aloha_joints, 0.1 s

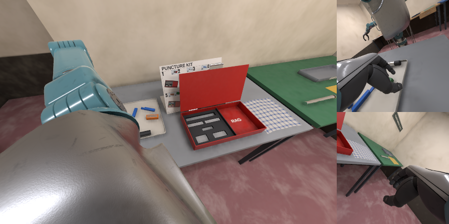R joints 57 62 -64 121 -159 57 -116, 540 -251 174, 34 3 -94, 94 9 34, 37, tips 15 21 124, 21 73 125, 4 73 125. L joints 22 95 -110 58 6 87 17, 17 581 60, -17 -27 -95, -34 92 -20, 20, tips 16 -23 125, 15 -71 126, 7 -44 74. Torso joints 328. Base. Head 57 49. Camera 103 65 581, 36 55 -75, 84 -54 0
[0.376, 1.662, -1.917, 1.015, 0.098, 1.525, 0.298, 0.21, 0.016, -0.023, 0.125, 0.015, -0.071, 0.126, 0.007, -0.044, 0.074, 0.989, 1.079, -1.124, 2.104, -2.784, 0.989, -2.017, 0.38, 0.015, 0.021, 0.124, 0.021, 0.073, 0.125, 0.004, 0.073, 0.125, 0.328, 0.000, 0.000, 0.000, 0.994, 0.853]

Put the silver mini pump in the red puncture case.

[0.378, 1.684, -1.907, 1.036, 0.085, 1.524, 0.304, 0.20, 0.015, -0.023, 0.125, 0.015, -0.071, 0.126, 0.007, -0.044, 0.074, 0.988, 1.079, -1.124, 2.104, -2.784, 0.988, -2.017, 0.39, 0.015, 0.021, 0.124, 0.021, 0.073, 0.125, 0.004, 0.073, 0.125, 0.328, 0.000, 0.000, 0.000, 0.993, 0.853]
